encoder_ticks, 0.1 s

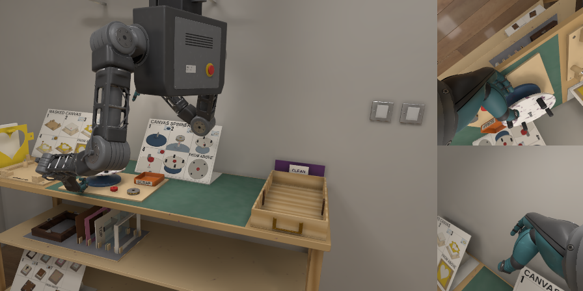R joints 9 12 -17 133 -29 -97 71, 515 -249 388, 52 6 -85, 50 -83 25, 48, tips 15 3 124, 15 90 125, 6 44 74, -10 40 66. L joints -16 13 0 93 68 -66 92, 398 144 75, 33 -94 0, 0 0 100, 43, tips 14 -18 124, 24 -76 125, 6 -76 126, -10 -40 66. Torso joints 607. Base. Camera -767 862 533, 55 -81 -23, -82 -57 5
2147,2183,1854,3559,1717,950,2855,48,15,3,124,15,90,125,6,44,74,-10,40,66,1867,2198,2043,3109,2819,1301,3090,43,14,-18,124,24,-76,125,6,-76,126,-10,-40,66,607,0,0,2048

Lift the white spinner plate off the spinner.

2148,2183,1855,3559,1717,950,2855,48,15,4,125,15,90,126,6,44,74,-10,40,66,1872,2191,2034,3109,2807,1305,3098,33,15,-28,124,24,-66,125,6,-71,126,-10,-40,65,607,0,0,2048
